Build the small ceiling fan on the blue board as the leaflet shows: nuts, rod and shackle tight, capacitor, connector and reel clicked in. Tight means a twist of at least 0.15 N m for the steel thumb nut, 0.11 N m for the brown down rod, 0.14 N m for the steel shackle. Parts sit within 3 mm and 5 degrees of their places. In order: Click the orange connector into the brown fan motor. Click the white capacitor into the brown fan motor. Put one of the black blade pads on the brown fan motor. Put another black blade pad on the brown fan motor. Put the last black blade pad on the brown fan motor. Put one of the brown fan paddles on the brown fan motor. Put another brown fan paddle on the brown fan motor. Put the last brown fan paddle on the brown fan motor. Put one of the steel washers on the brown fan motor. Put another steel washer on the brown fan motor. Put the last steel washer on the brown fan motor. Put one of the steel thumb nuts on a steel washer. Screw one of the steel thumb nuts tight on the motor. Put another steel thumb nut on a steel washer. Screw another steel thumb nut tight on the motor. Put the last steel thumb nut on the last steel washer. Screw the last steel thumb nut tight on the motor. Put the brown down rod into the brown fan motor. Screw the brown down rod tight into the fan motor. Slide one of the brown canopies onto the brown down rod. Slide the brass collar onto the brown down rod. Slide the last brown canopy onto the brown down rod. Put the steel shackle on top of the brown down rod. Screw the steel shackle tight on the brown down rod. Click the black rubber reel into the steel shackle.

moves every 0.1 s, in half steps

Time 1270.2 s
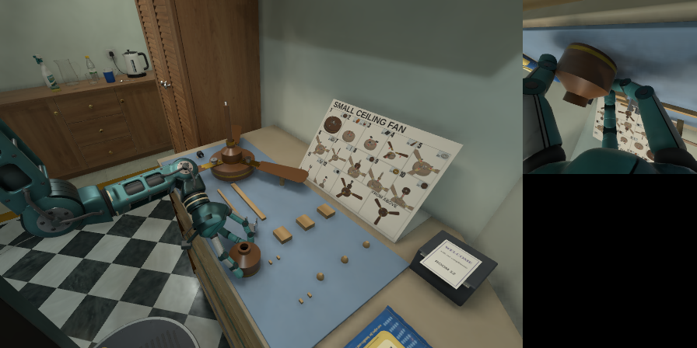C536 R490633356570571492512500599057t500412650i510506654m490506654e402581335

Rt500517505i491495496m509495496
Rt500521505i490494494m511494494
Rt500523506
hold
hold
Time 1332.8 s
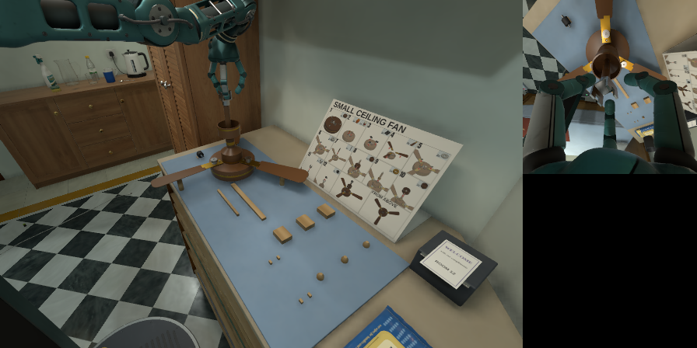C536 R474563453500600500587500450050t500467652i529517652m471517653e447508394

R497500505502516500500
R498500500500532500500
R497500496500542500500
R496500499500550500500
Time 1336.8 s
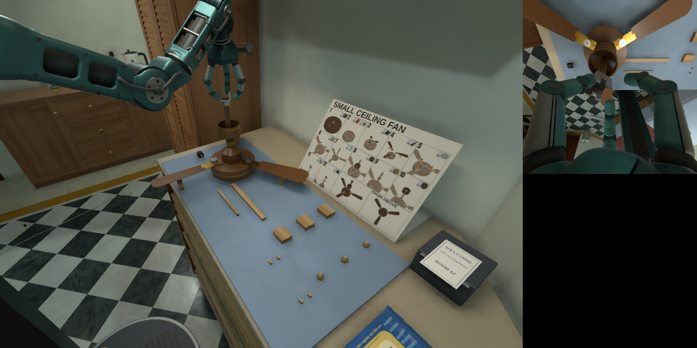C536 R474563447499600500499500400050t500467652i529517652m471517652e439540386

R501502490500554498500t500498501
R499502492500532500500
R498500498t500501500
R493500511498494500500
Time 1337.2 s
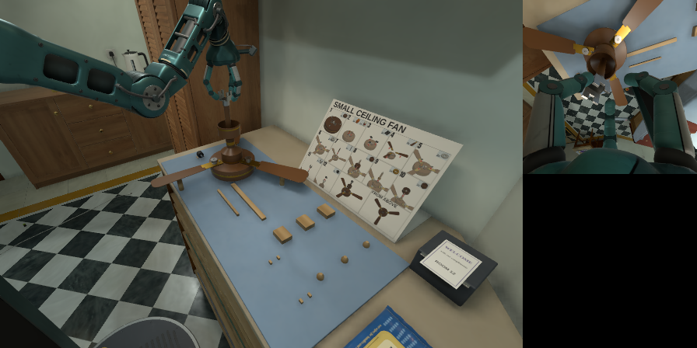C536 R474563446500600501474501403052t500463653i529517652m471517652e437543385

R489500522498482500500t500503499
R490498526500454500500
R491500521500428500500
R495500511500416500500
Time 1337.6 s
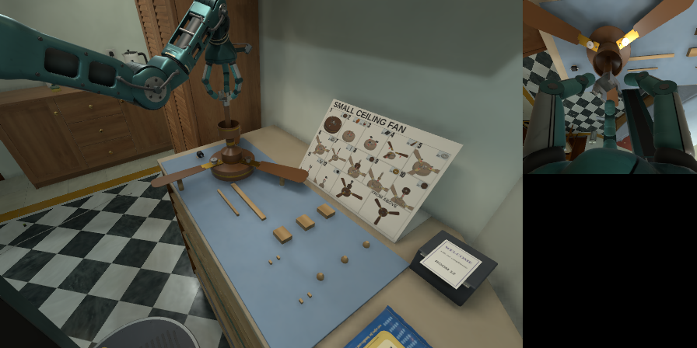C536 R472563451500600500505500400051t500466653i529517652m471517652e438538388

R500500502500414500500
R502498500502414500500
R502498500502416502500
R500498500500416502500
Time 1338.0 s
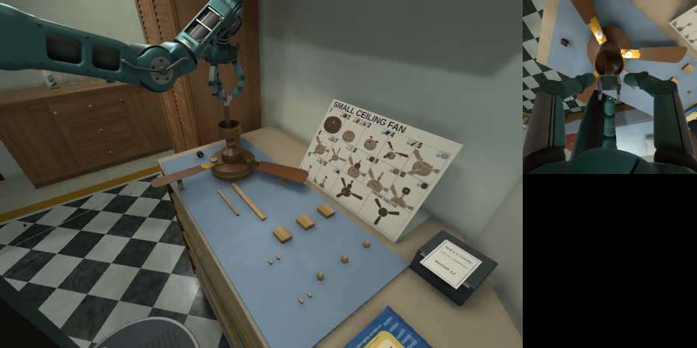C536 R472563451500600500563500422050t500466652i529517652m471517652e444529390

R498500500500424500500
R498500500500454500500
R500498500500482500500
hold
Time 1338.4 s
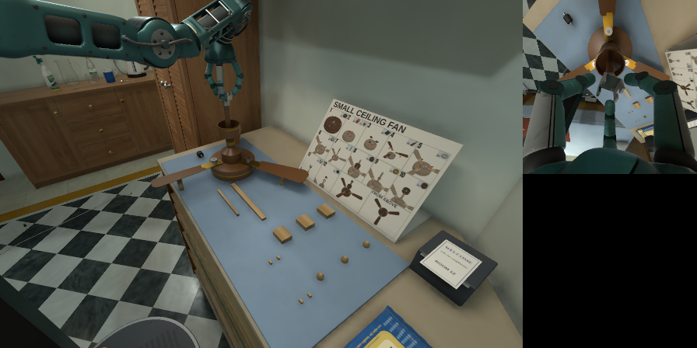C536 R471563451500600500587500450050t500466652i529517652m471517652e446519392

hold
hold
hold
R487502506
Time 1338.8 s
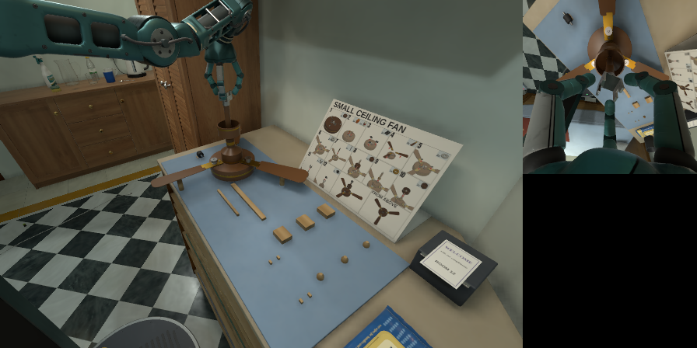C536 R471563451500600500587500450050t500466652i529517652m471517652e446518392

R475502508
R478500501
R489498493500504500500
R499500494500526500500
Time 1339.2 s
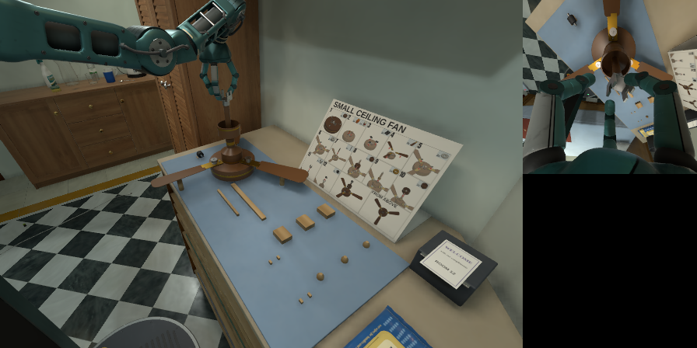C536 R467563451500600500585500448050t500466652i529517652m471517652e444523392

R506502497500548500500
R506500497500558502500
R505500495500558500500
R501500496500558500500
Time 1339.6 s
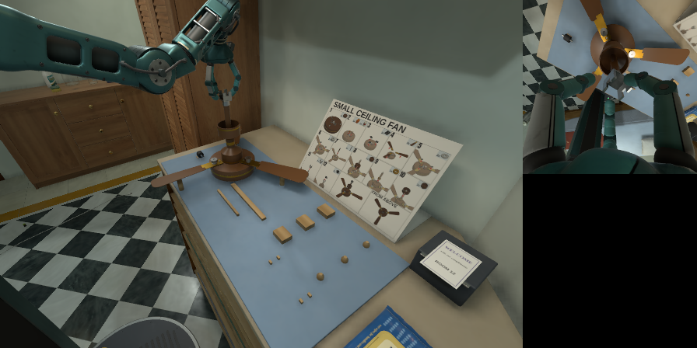C536 R468563451500600500557500418050t500466652i528516652m471517652e442532389

R499500496500560500500
R497500494500558500500
R493500497500558500500
R490500499500558500500
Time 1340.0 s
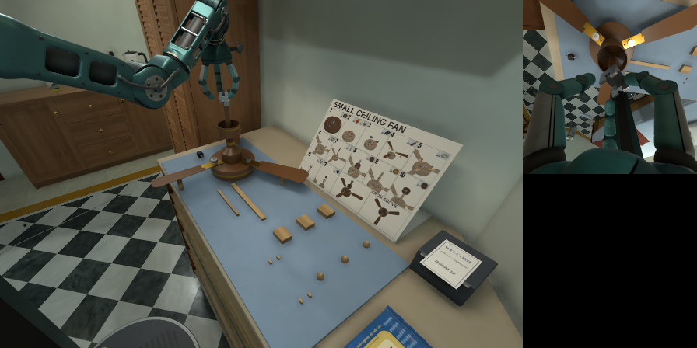C536 R468563451500600500516500401051t500466652i530517652m471517652e438539388

R488500502500558500500
R489500506500560500500
R489500508500554498500
R491500505500534498500i498499500
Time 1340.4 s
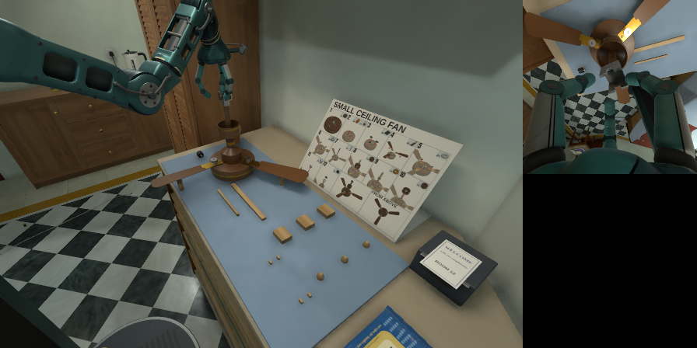C536 R466563452500600501476501403052t500466652i531518653m471517652e433543388

R496500503
R512500500498496500500i497498500
R524500499498484500500
R528500496500456500500
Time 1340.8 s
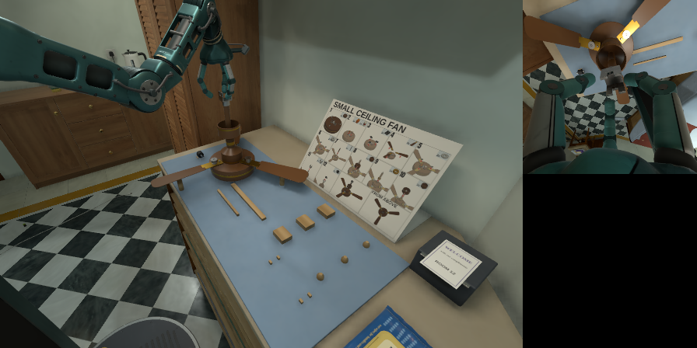C536 R469563452500600500483500402050t500466652i528516653m471517652e434541389

R526500496500430500500i500500499
R516500498500418500500i501500500
R506498499502416500500
R500500500502414502500
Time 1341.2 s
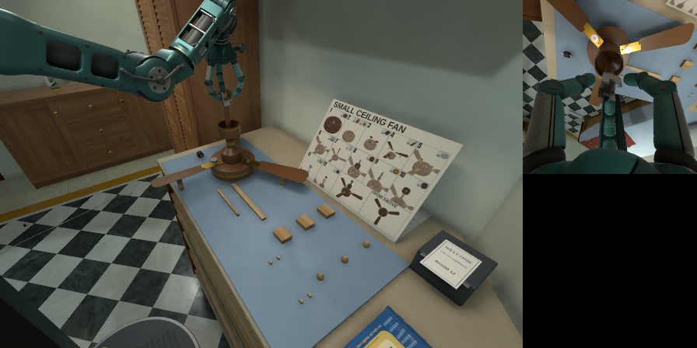C536 R472563451501600500534500406050t500466652i528516652m471517652e441535388

R500500500500414502500
R500498500500416500500
R503498504500422500500
R510500511500450500500
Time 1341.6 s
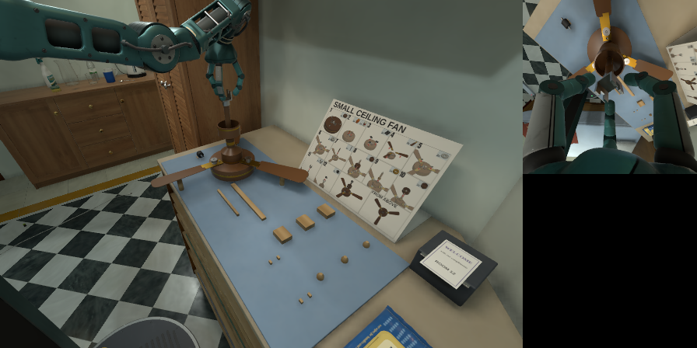C536 R472563451500600500582500443050t500466652i529517653m471517652e445521392

R514498516500480500500
R508500513
R499500510500504500500
R499502504500522500500
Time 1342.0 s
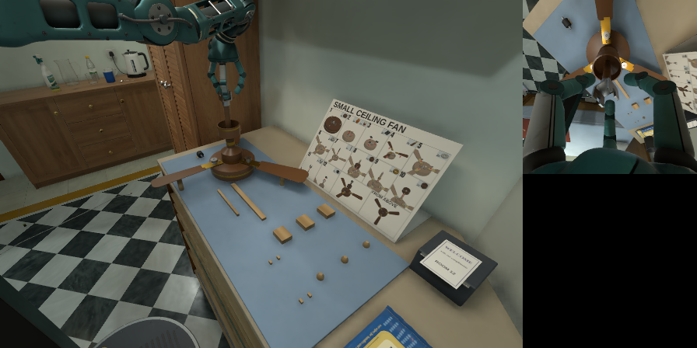C536 R473563454500600500586500449050t500466652i529517653m471517652e447509394

R500500500500540500500
R501502496500552500500
R501500496500562500500
R501502496500570500500
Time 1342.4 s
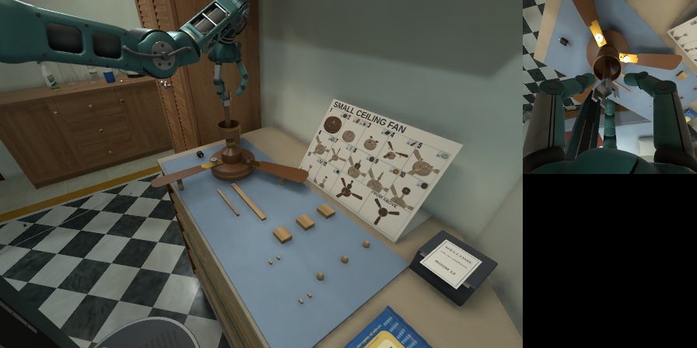C536 R474563454500600500563500422050t500466652i529517653m471517652e445524391

R499502496500576500500
R499500496500576500500
R499500496500576500500
R500502498500572498500
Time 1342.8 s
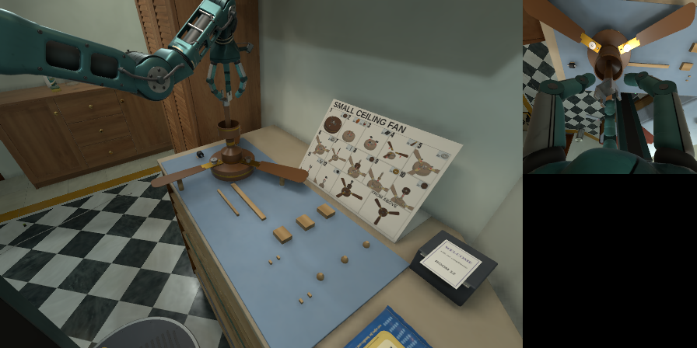C536 R474563452499600500505500400050t500466652i529517653m471517652e440535388

R500502500500546498500
R498500500
R494500499500498500500
R489500495500490500500m500500501
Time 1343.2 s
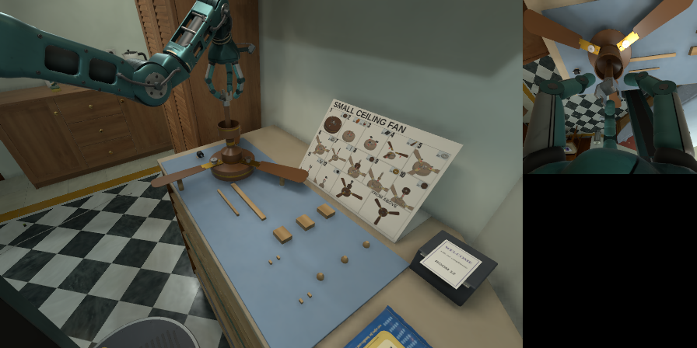C536 R474563452500600500493500400050t500466652i529517653m471517652e438538388

R489500495
R489500495500496500500
R492500497
Rm500500499
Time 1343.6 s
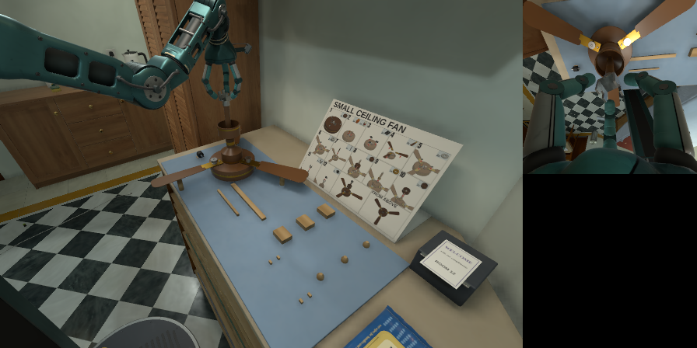C536 R471563451500600500497500400050t500466652i529517653m471517653e437539388

hold
hold
R500502500500484500500
R500500500500464500500
R500500498500444500500
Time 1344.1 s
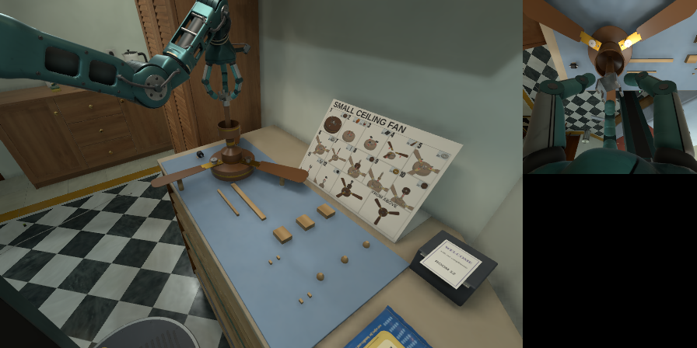C536 R471564451500600500505500400050t500466652i529517653m471517652e438538388

R499500496500434500500
R497504492500448500500
R492508489500472500500
R490510487500488500500
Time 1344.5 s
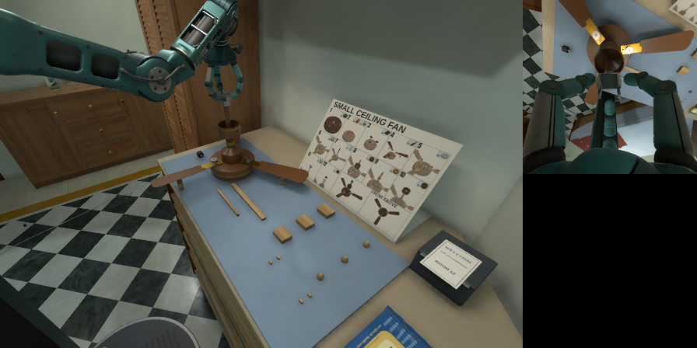C536 R471564450500600500544500410050t500466652i529517653m471517652e441535388

R492506489
R497504492
R499502496
hold
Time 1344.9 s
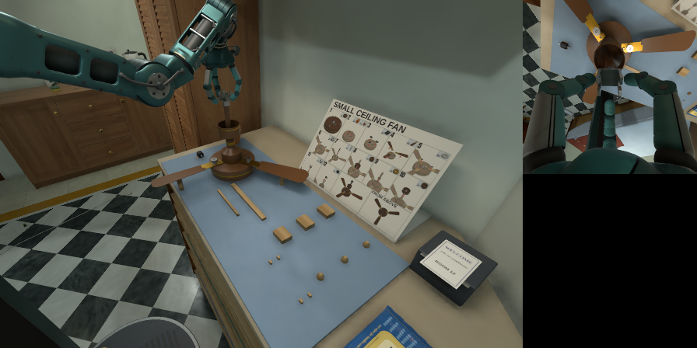C536 R470565448500600500546500411050t500466652i529517653m471517652e441537387

hold
Rt500503500i497498500m502499500
Rt500508500i492496500m507496500
Rt500504500i498499499m502499500
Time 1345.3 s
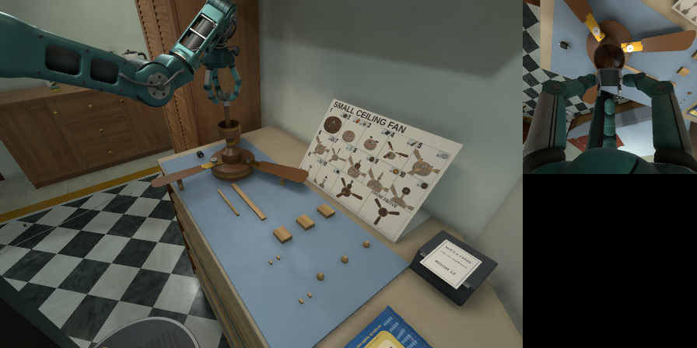C536 R470565448500600500546500411041t500471653i525514653m474515652e441537387

Rt500507498i490494496m509495497
Rt500515494i481489491m519489492
Rt500523489i472484484m528484484
Rt500523489i472484484
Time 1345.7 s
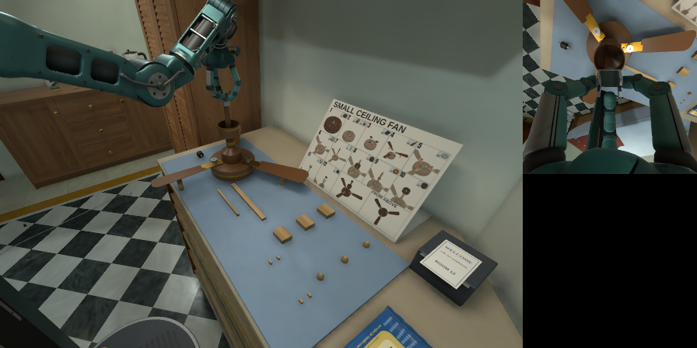C536 R470566448500600500546500411020t500474651i521512651m496502642e441537387

Rt500525488i471483483m513493492
Rm503499500
Rt500524489m499501503
R498498498500502500500
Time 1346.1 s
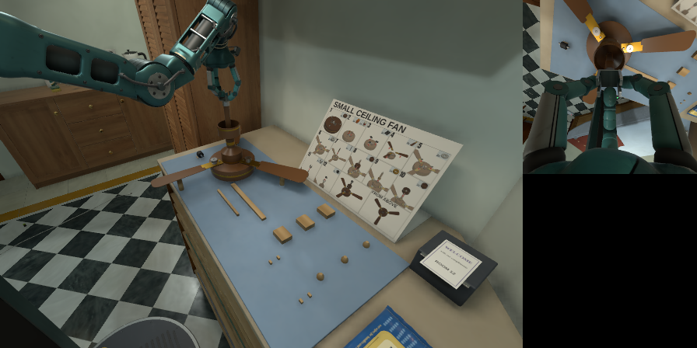C536 R470566448500600500546500411019t500474651i521512651m502499639e441537387

R498498500500512500500
R496498501500522500500
R496498501500528500500
R496498501502526500500
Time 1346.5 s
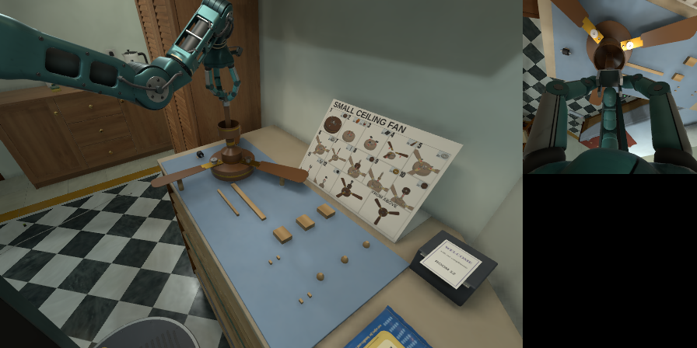C536 R469566449500600500531500405018t500474651i522513652m501499640e439539386

R498498500502516500500t500522490i472484483
hold
R500498498500502500500
Ri473484484m499501501
R500498498500504500500
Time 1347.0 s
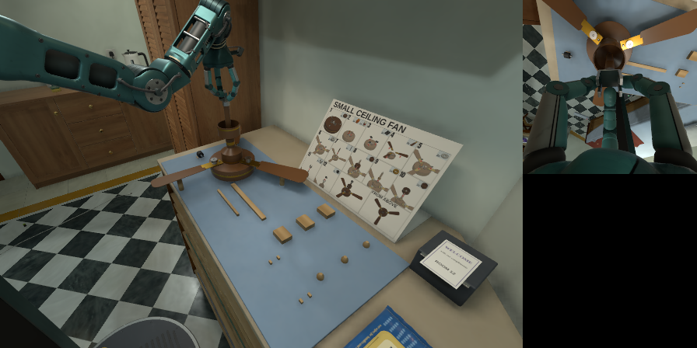C536 R469566449500600500527500404018t500474651i522513652m501499640e438540386

R498498500500514500500t500521491
R496498501500524500500
R496498501500530502500
R498498502502530502500t500520491i474484485m499501501
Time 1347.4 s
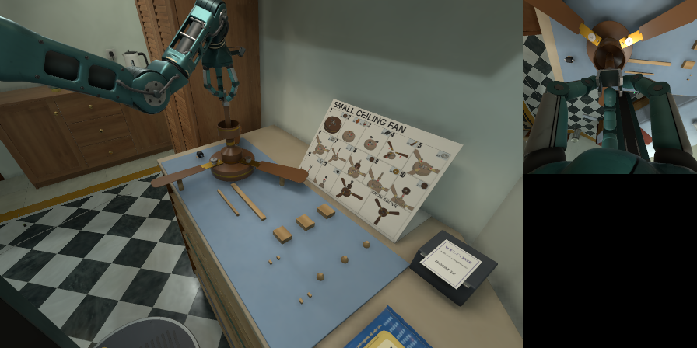C536 R469566449500600500513500401018t500475652i522513652m500500641e437541386

R498498502502530500500
R496498501500530498500t500518492i475485486m498501501
R498498502500530500500m498501501
R498498502500530500500
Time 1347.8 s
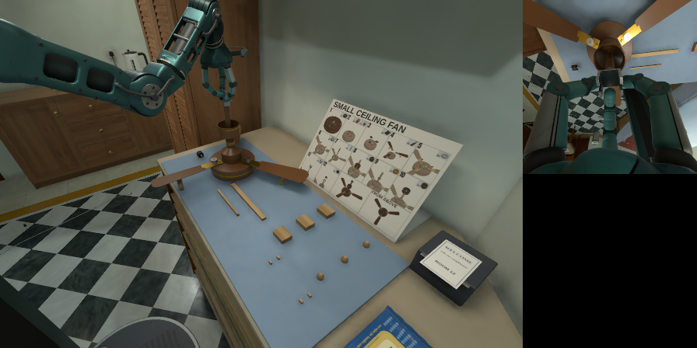C536 R468566450500600500492500400018t500476652i523513652m499501642e435543387

R500498500500520500500t500516493i474485486
hold
R501498496502504500500
hold
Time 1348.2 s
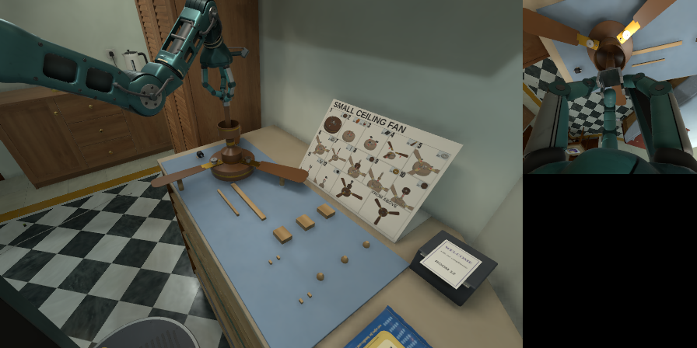C536 R468566451500600500484500401019t500477651i524514652m498501642e434543387

hold
Rt500511495i479489490m500501500
Rt500504499i493496498
Rt500499500i500500501
Rt500499500i501500500m499501500
Rt500499499i501501499m498501500
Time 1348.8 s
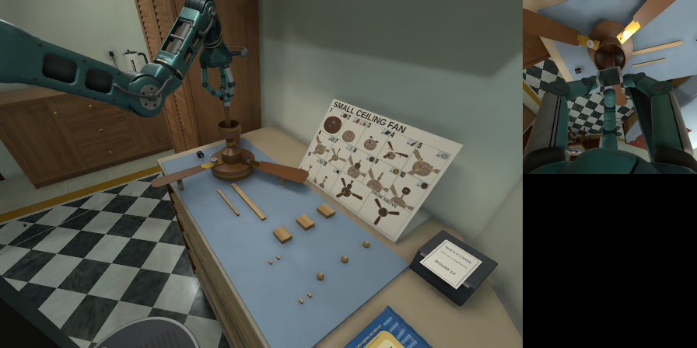C536 R468565450500600500484500401022t500475652i526515653m498501642e434544387

Rt500499499i501501499m497502500
Rt500495500i504502500m491505504
Rt500491500i505503500m481511507
Rt500490500i503502500m480512508
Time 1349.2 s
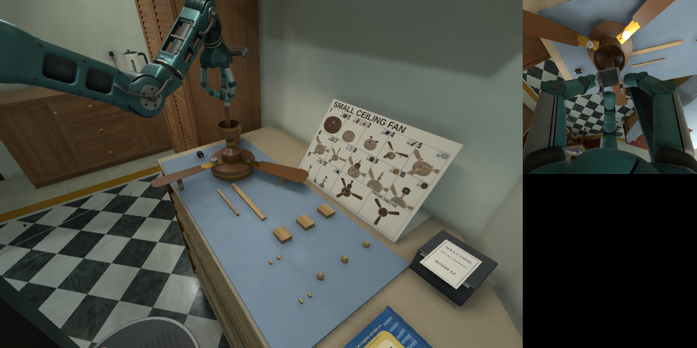C536 R468565450500600500483500401031t500470652i528516652m492505644e434544387

Rt500495500i501500500m484509506
Rt500500501m490506504
Rt500502501
Rm497502501
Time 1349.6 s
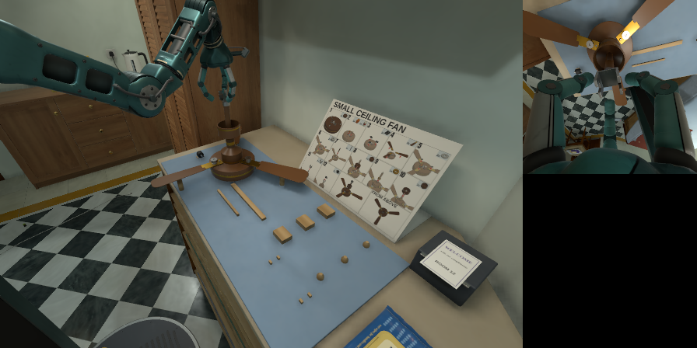C536 R468565450500600500483500402051t500465653i530517652m472516652e434544387

Rt500501500
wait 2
R502496502
R507492503
R513482504
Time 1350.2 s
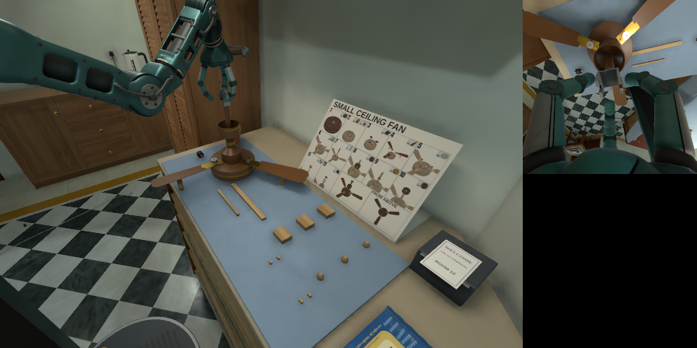C536 R469565450500600500483500401052t500465653i530517652m471517652e434543387

R515472506
R513464504
R506462501
R502468502
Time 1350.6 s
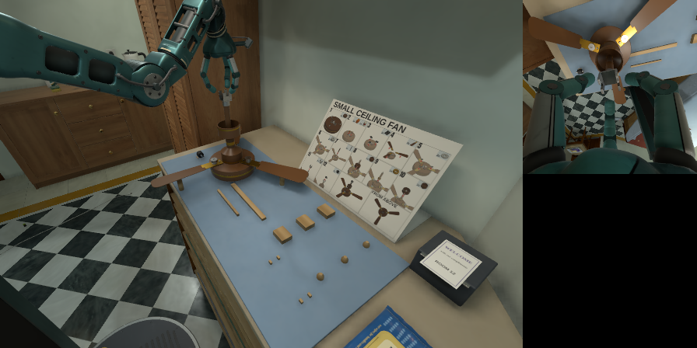C536 R471558451500600500483500401052t500465653i530517652m471517652e437538389

R500478500
R500488500
hold
hold
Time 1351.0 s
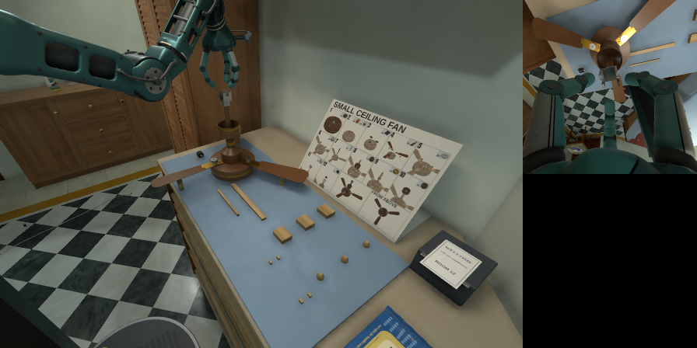C536 R471555451500600500483500401052t500465653i530517652m471517652e437536390

hold
Rt500485500i498499500
hold
hold
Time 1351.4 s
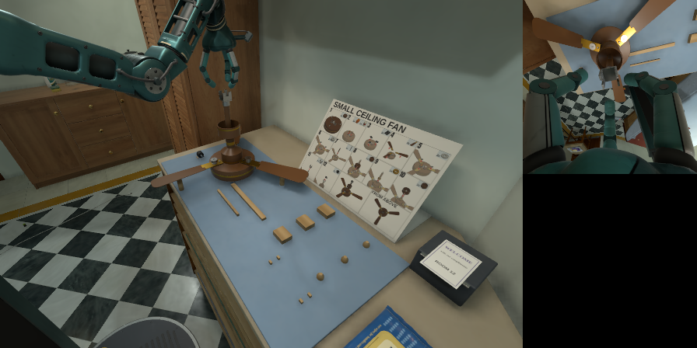C536 R471555451500600500483500401059t500452653i529517652m471517652e437536390

hold
hold
Rt500499500
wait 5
Re503502504
Re503504506
